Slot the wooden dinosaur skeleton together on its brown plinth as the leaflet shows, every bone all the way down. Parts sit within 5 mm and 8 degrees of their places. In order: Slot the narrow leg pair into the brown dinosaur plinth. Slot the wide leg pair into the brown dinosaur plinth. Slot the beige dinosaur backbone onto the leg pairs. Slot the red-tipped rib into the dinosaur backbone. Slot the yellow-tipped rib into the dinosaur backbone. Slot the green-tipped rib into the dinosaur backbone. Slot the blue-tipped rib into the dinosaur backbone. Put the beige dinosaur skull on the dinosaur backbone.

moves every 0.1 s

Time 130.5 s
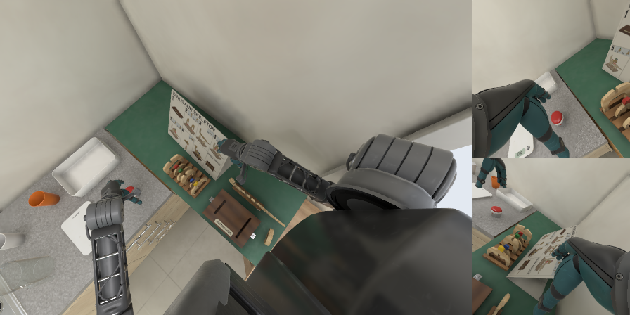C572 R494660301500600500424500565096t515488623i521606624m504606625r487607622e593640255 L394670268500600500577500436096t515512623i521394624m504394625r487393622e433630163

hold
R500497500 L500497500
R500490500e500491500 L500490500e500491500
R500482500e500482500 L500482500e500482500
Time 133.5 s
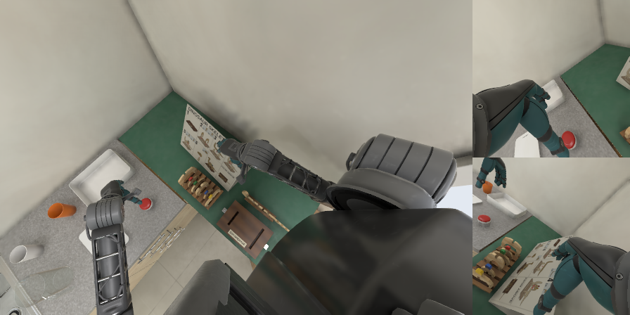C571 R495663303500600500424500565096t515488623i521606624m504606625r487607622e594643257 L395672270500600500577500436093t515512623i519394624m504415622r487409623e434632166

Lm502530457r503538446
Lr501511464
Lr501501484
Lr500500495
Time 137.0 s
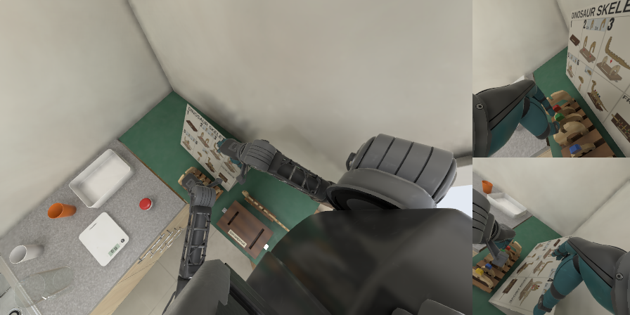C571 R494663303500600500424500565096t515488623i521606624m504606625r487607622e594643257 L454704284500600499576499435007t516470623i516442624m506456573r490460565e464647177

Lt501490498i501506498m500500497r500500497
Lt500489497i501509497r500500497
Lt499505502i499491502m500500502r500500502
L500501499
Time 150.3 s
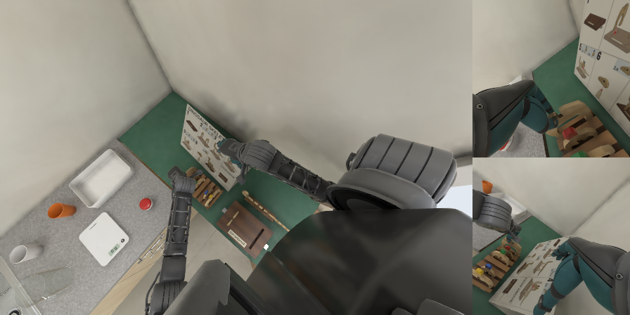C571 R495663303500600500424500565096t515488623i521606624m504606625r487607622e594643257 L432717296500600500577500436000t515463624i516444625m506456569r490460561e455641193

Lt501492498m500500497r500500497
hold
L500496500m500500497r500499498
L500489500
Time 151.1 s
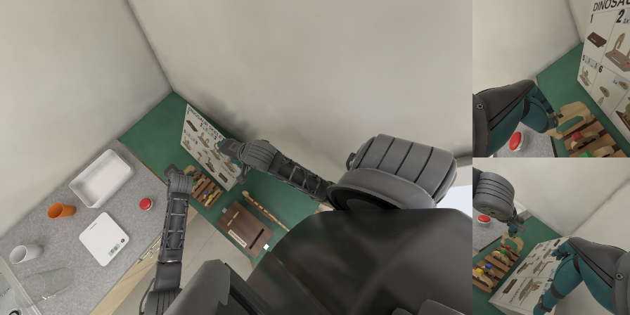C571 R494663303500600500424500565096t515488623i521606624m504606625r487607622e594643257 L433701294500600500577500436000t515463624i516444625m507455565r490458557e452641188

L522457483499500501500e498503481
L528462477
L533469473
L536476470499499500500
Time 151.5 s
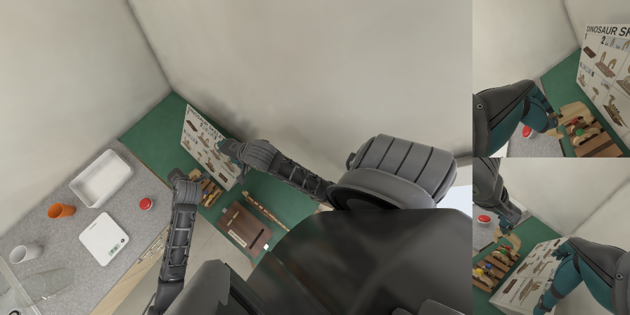C571 R495662303500600500424500565096t515488623i521606624m504606625r487607622e594643257 L444687286499600500577501436000t515463624i516444625m507455565r490458557e452643179

L539482468
L540487466e510504476
L540492465e510503475
L540495465499500501500e513503476
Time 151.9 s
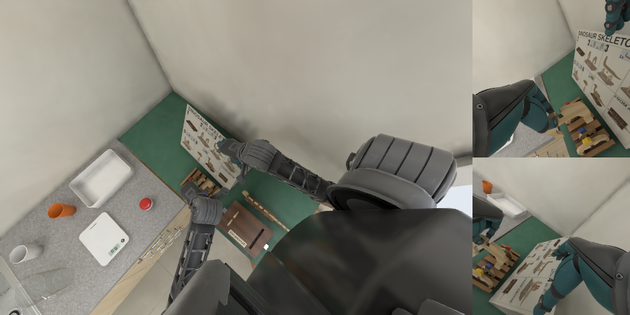C571 R494663303500600500424500565096t515488623i521606624m504606625r487607622e594643257 L462680270499600499578501437000t515463624i516444625m507455565r490458557e457645168

L542498466e516503476
L541500466e516502476
L541503465499499500500e516501477
L541505465e516500477
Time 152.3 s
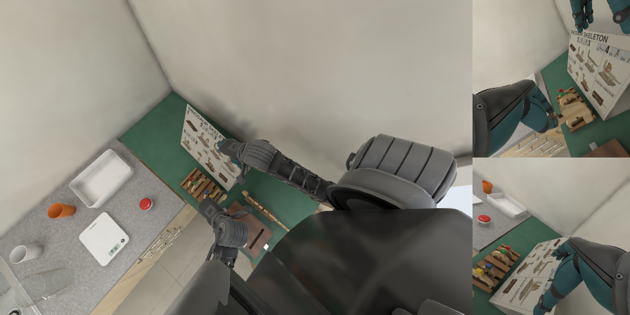C571 R495663303500600500424500565096t515488623i521606624m504606625r487607622e594643257 L478680257498600499578501437000t515463624i516444625m507455565r490458557e463646158

L541507466500500501500e516499477
L540509466500500501500e516498478
L540512466e516497479
L540514468e517497481
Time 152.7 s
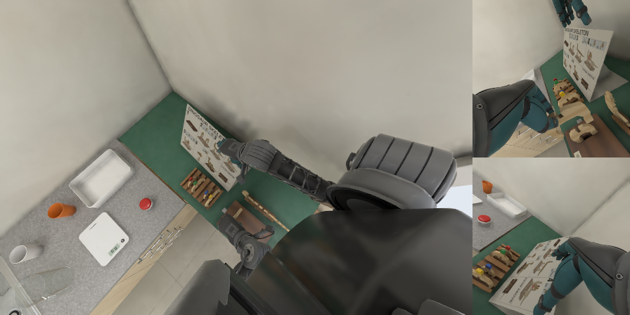C571 R495662303500600500424500565096t515488623i521606624m504606625r487607622e594643257 L498685240497600499578502438000t515463624i516444625m507455565r490458557e470645148

L539517468499500500500e517496483
L538519468e516496485
L538521469499499501500e516496487
L537524471e517497490
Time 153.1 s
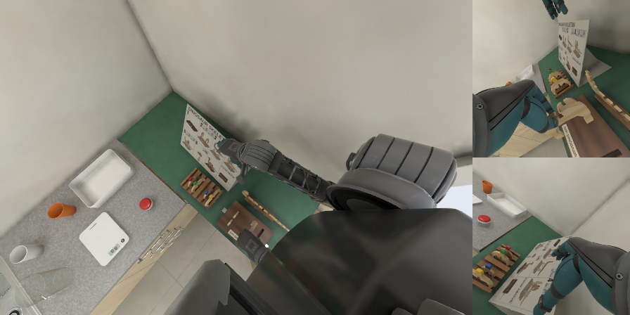C571 R495663303500600500424500565096t515488623i521606624m504606625r487607622e594643257 L514693226495600498579502438000t515463624i516444625m507455565r490458557e477643141

L535527474e516498492
L529531478
L520530485
L511525493
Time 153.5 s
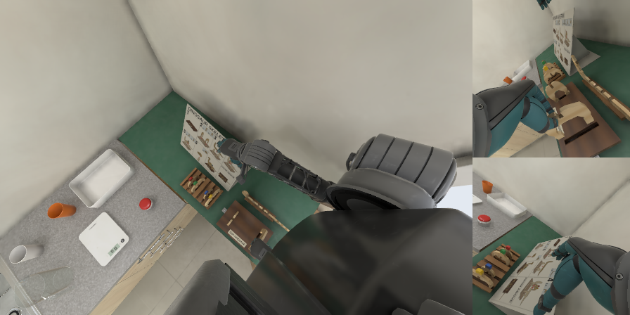C571 R495663303500600500424500565096t515488623i521606624m504606625r487607622e594643257 L525706218495600497579502438000t515463624i516444625m507455565r490458557e483642139

L504516497
L501507499
hold
hold
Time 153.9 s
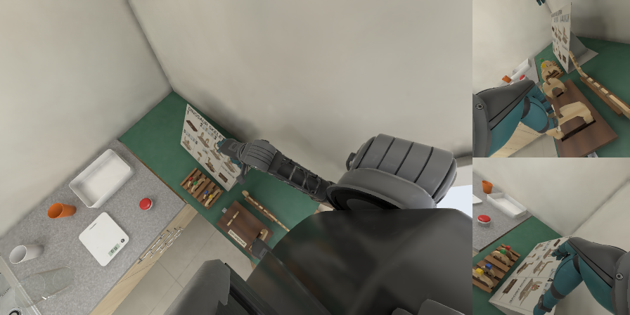C571 R495663303500600500424500565096t515488623i521606624m504606625r487607622e594643257 L526709218496600497579502438000t515463624i516444625m507455565r490458557e484643139

L499501500500500499500
L498503500499499498500
L499505500
L500506501500500499500
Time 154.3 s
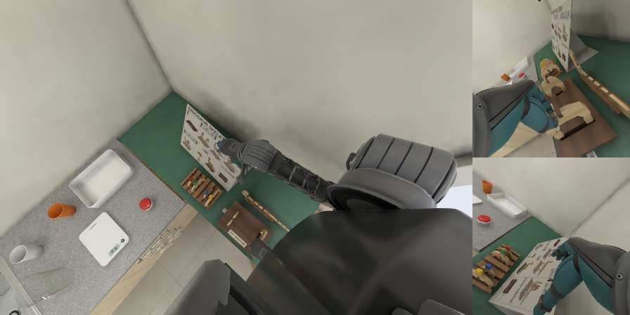C571 R495663303500600500424500565096t515488623i521606624m504606625r487607622e594643257 L525710218498600497579500439000t515463624i516444625m507455565r490458557e484643139

L501508501
L501510502
L499510499502500498500
L496508496504500497500
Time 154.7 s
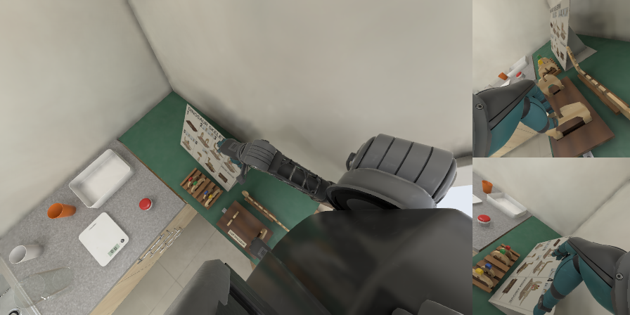C571 R495663303500600500424500565096t515488623i521606624m504606625r487607622e594643257 L525714218500600499579500439000t515463624i516444625m507455565r490458557e484643140

L494508494505500497500
L497507496504500497500
L498504497502500498500
hold
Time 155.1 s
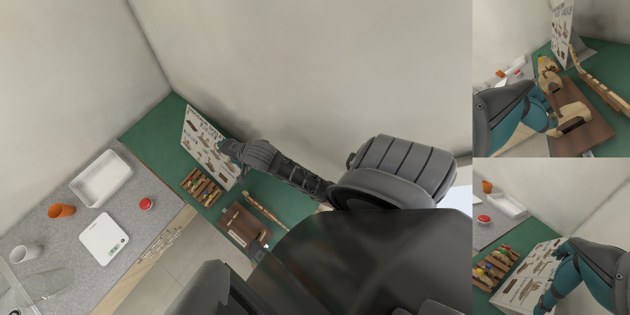C571 R495663303500600500424500565096t515488623i521606624m504606625r487607622e594643257 L524717216503600503579500439000t515463624i516444625m507455565r490458557e481642137

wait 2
Lt501496499i501504499
Lt499500500i500501500
L500500500t500502500i500498500
Lt500504500i499496500
Lt500510499i499490499m500500502r500501502
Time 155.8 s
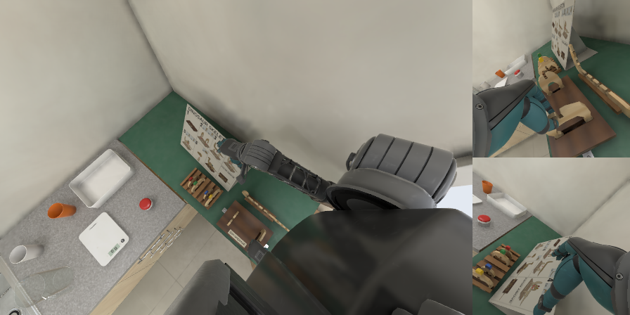C571 R495663303500600500424500565096t515488623i521606624m504606625r487607622e594643257 L524717216503600503579500439003t515466625i516441626m507455565r490458557e481642137

Lt500509500i499490500r500501505
Lt500506500i499493500m500502505r500501505
Li500498500m500502505r500501506
Lm500500503
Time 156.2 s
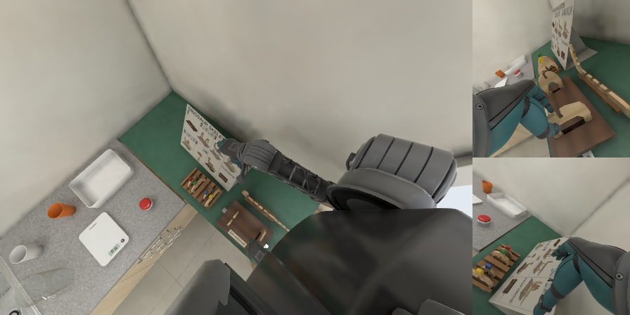C571 R495663303500600500424500565096t515488623i521606624m504606625r487607622e594643257 L524717216503600503579500439014t515474624i515432625m507457570r490460564e481642137

Lm500500502
Lm500500502r500500501
Lm500500502r500500501
Lm500500502
L500497500m499500502
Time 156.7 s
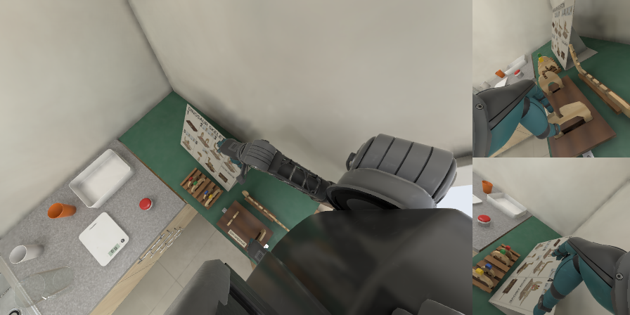C571 R495663303500600500424500565096t515488623i521606624m504606625r487607622e594643257 L524716216503600503579500439014t515474624i515433625m507457573r490460566e481642137

L499490500m499499502e495499499
L499483500500504500500
L499480502500511500500
L501481506500516500500
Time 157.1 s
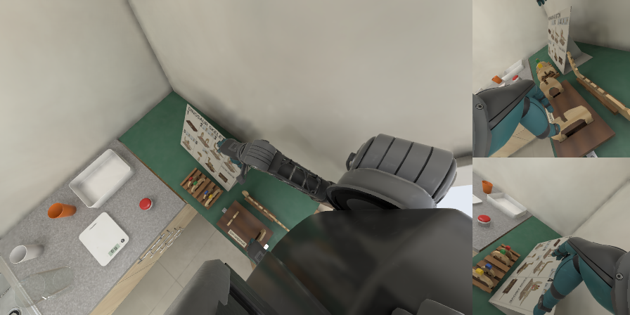C571 R495663303500600500424500565096t515488623i521606624m504606625r487607622e594643257 L524709217503600503572500431015t515474624i515432625m506456574r490460566e477641136

L501484512500518500500
L501490518500518501500
L501495521500518501500
L502499522499519500500e484505517
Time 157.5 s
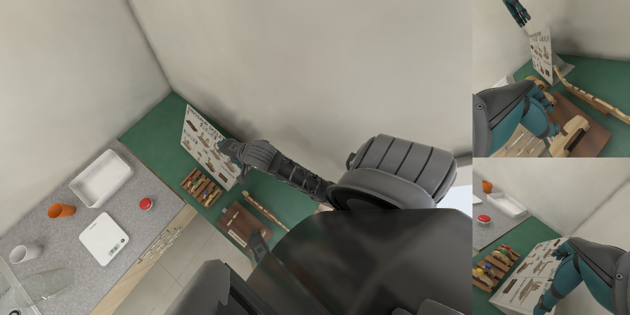C571 R495663303500600500424500565096t515488623i521606624m504606625r487607622e594643257 L524706225503600502551500414015t515474624i515432625m506456574r490460566e471641139

L503502522499519500500e484505520
L503503523500518500500
L504505522500518500500
L504506521500519500500
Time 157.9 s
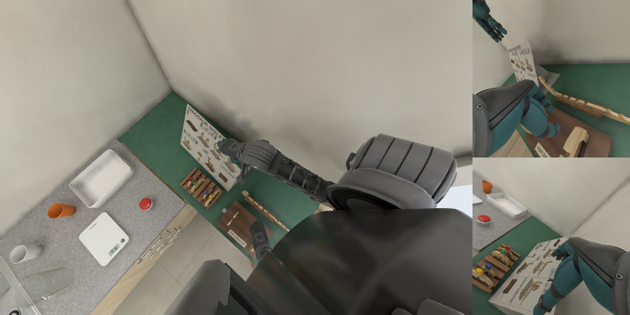C571 R494663303500600500424500565096t515488623i521606624m504606625r487607622e594643257 L526708234502600500525500403015t515474624i515432625m506456574r490460566e465643147

L504507521500519500500
L504508520500518500500
L504509520500518500500e486502526
L505509520500519500500e486501528
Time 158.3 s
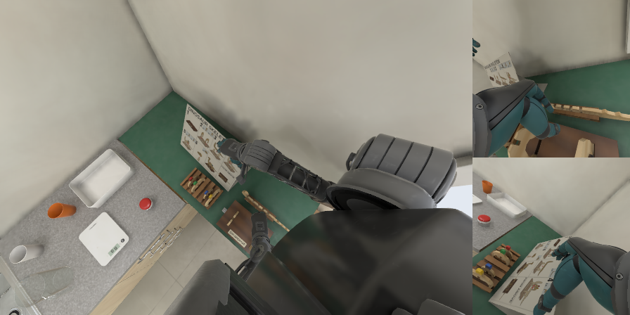C571 R495663303500600500424500565096t515488623i521606624m504606625r487607622e594643257 L528711243502600500498500400015t515474624i515432625m506456574r490460566e460644157

L505511519500519500500e487500528
L506512517500518500500e489499529
L505513517500518500500e489498530
L506514517500519500500e490496532
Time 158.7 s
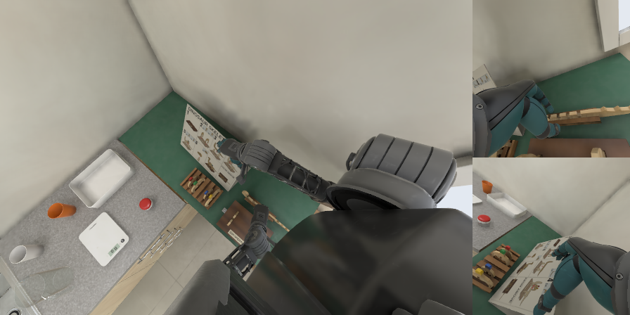C571 R495662303500600500424500565096t515488623i521606624m504606625r487607622e594643257 L530716250501600499470500404015t515474624i515432625m506456574r490460566e455644169

L506515516500519500500e491495533
L506515514500518500500e492494534
L505517512500518500500
L504518510500517500500
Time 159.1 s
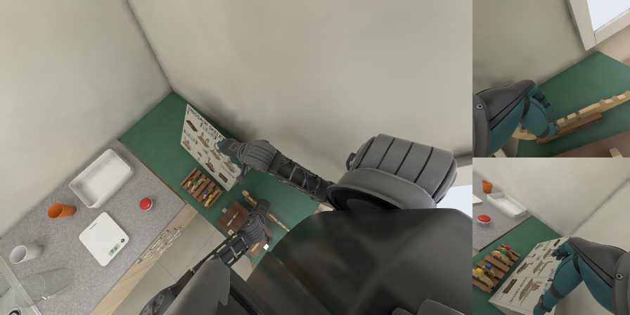C571 R495663303500600500424500565096t515488623i521606624m504606625r487607622e594643257 L532724256500600499446500416015t515474624i515432625m506456574r490460566e451642184

L503518507500514500500
L502513504500509500500
L500506501500504500500
L500501500
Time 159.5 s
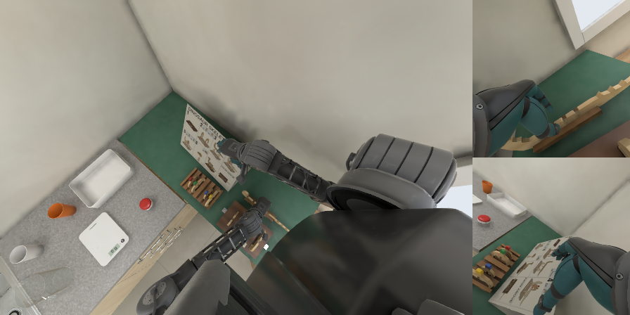C571 R495663303500600500424500565096t515488623i521606624m504606625r487607622e594643257 L533728258500600500436500423015t515474624i515432625m506456574r490460566e451640192

hold
hold
L499505500
L499510501
L500513501
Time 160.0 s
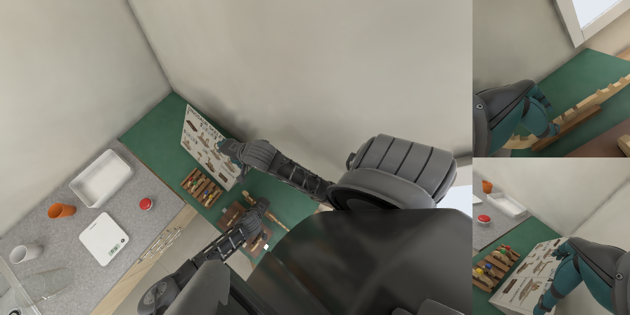C571 R495663303500600500424500565096t515488623i521606624m504606625r487607622e594643257 L532730258500600500437499423015t515474624i515432625m506456574r490460566e452640192

L500513500
L500512499
L500510500
L500506501
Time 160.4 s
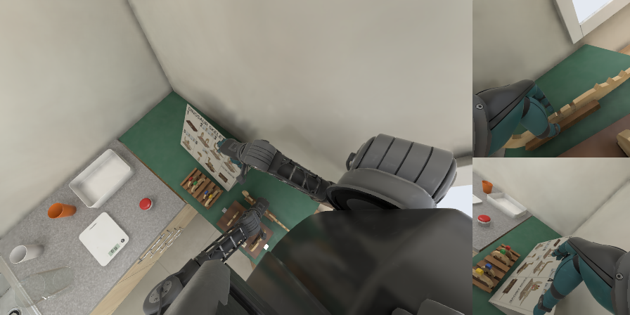C571 R495663303500600500424500565096t515488623i521606624m504606625r487607622e594643257 L533735258500600500436500423015t515474624i515432625m506456574r490460566e455641192

hold
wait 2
Lt500495500i500504500
hold
Lt500495500i500504500
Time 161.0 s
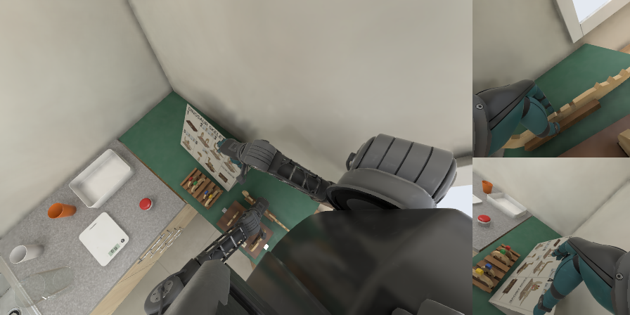C571 R495663303500600500424500565096t515488623i521606624m504606625r487607622e594643257 L533736258500600500437500423010t515471624i515435625m506456574r490460566e455641192

Lt500495500i500505500
Lt500495500
Lt500495500i500505500
Lt500495500i500505500
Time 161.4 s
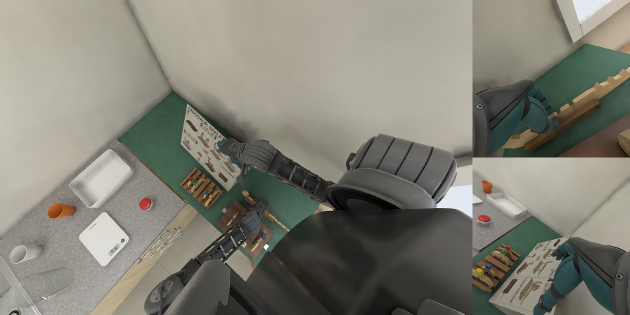C571 R495663303500600500424500565096t515488623i521606624m504606625r487607622e594643257 L533736258500600500437500423003t515466625i516439625m506456574r490460566e455641192

Lt500495500i500505500
Lt500499500i501506500
Lt501496498i501504498m500500499
Lt501491497i501508497m500500497r500500497
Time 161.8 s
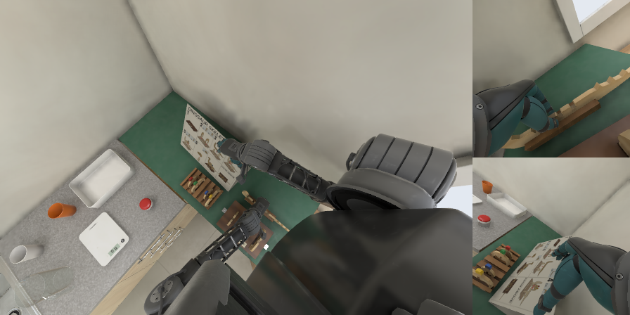C571 R495663303500600500424500565096t515488623i521606624m504606625r487607622e594643257 L533736258500600500437500423000t515464625i516443626m506456574r490460566e455641192

Lt501489496
Li501508497m500500497r500500497
Lt501491497m501500497r500500497
Li502509497m501500497
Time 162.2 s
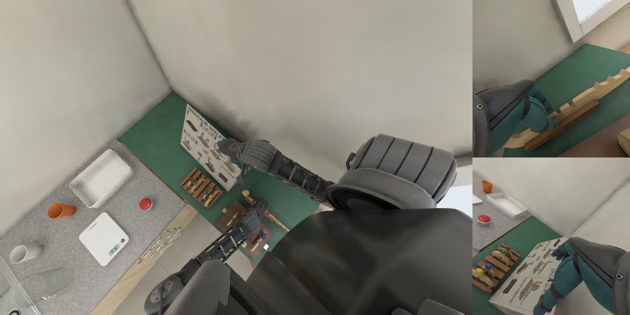C571 R495663303500600500424500565096t515488623i521606624m504606625r487607622e594643257 L532736258500600500437500423000t515462624i516443625m506456571r490460562e455641192

L500500500m500500497r500500497
hold
L500496500i501509497m500500497r500499497
L500490500
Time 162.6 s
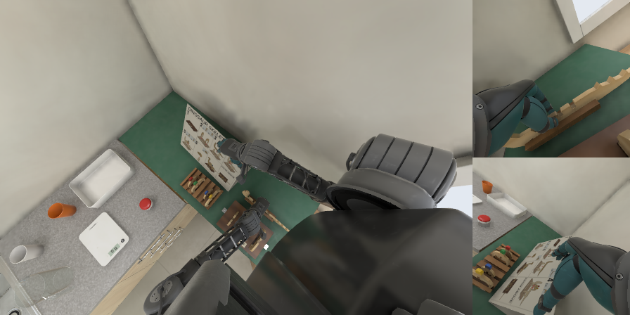C571 R495663303500600500424500565096t515488623i521606624m504606625r487607622e594643257 L533735258500600500437500423000t515462624i516443626m506456567r490459558e455641192

L499480499
L497468497m500500497r500499498e481492497
L493460492501499499500e473489492
L487457485e469488485
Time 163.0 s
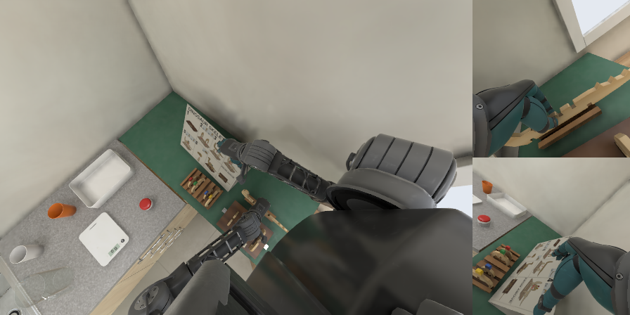C571 R495663303500600500424500565096t515488623i521606624m504606625r487607622e594643257 L530721255501600501437501422000t515462624i516443626m507455564r490458556e447638190

L481458477m500499498r500499499
L476460474
L474465470500500499500
L473470467500499499500
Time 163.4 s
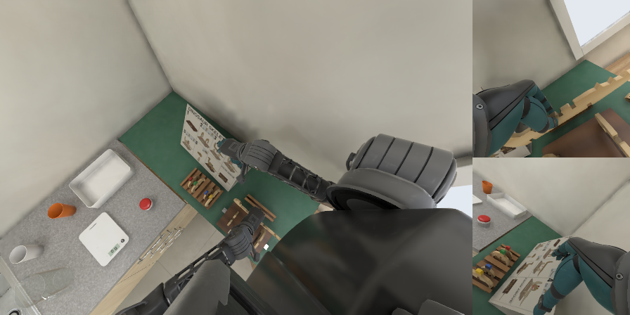C571 R495662303500600500424500565096t515488623i521606624m504606625r487607622e594643257 L520704244502600501437502422000t515462624i516443626m507454562r490457556e433631178

L475479467
L478489470e481482469
L484500477500500500500e489487477
L492508487e497495487
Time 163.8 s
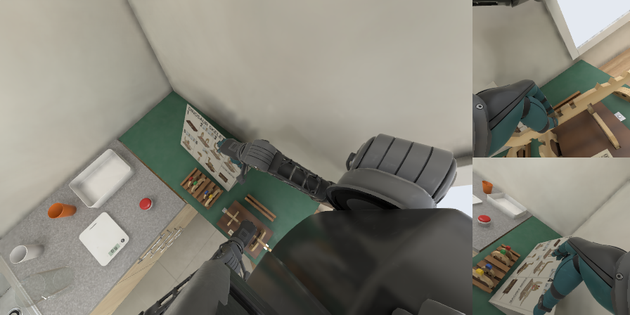C571 R494662303500600500424500565096t515488623i521606624m504606625r487607622e594643257 L512701232502600501438502421000t515462624i516443626m507454562r490457556e425624165

L498510495e501500496
hold
hold
hold
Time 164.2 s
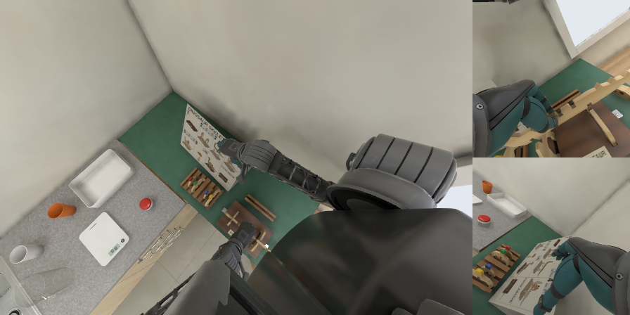C571 R495663303500600500424500565096t515488623i521606624m504606625r487607622e594643257 L512703232502600501438502422000t515462624i516443626m507454562r490457556e425624164

hold
hold
L498504501501500499500
L497507502502500498500
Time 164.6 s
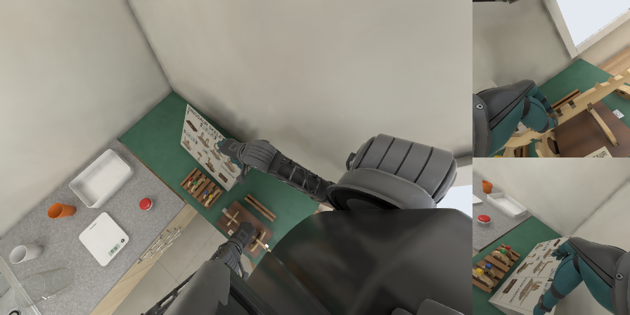C571 R495663303500600500424500565096t515488623i521606624m504606625r487607622e594643257 L511704232502600502438503422000t515462624i516443626m507454562r490457556e425624163

L498508501
L500508500
L500509500
L500511500
